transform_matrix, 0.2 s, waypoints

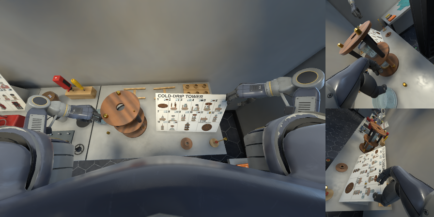R 334 -368 312, 2 5 -100, 34 94 5, 33, tips 15 23 124, 24 70 125, 7 70 125, -10 40 66, -22 39 59. L 319 371 194, 1 -5 -100, -8 100 -5, 35, tips 15 -22 124, 23 -72 126, 6 -72 125, -10 -40 66, -22 -39 59. Base. Head -3 66. Camera 91 -3 828, 41 -2 -91, -5 -100 0
right matrix: -0.939 0.344 0.019 0.334 0.344 0.938 0.046 -0.368 -0.002 0.050 -0.999 0.312; gripper: 0.033; thumb: 0.015 0.023 0.124; index: 0.024 0.070 0.125; middle: 0.007 0.070 0.125; ring: -0.010 0.040 0.066; little: -0.022 0.039 0.059
left matrix: -0.997 -0.082 0.006 0.319 -0.083 0.995 -0.053 0.371 -0.001 -0.053 -0.999 0.194; gripper: 0.035; thumb: 0.015 -0.022 0.124; index: 0.023 -0.072 0.126; middle: 0.006 -0.072 0.125; ring: -0.010 -0.040 0.066; little: -0.022 -0.039 0.059
base: 0.000 0.000 0.000
head: -0.051 1.150

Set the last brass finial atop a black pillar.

left matrix: -1.000 -0.030 0.002 0.299 -0.030 0.998 -0.053 0.369 0.000 -0.053 -0.999 0.138; index: 0.023 -0.072 0.125; ring: -0.010 -0.040 0.065; little: -0.021 -0.039 0.059
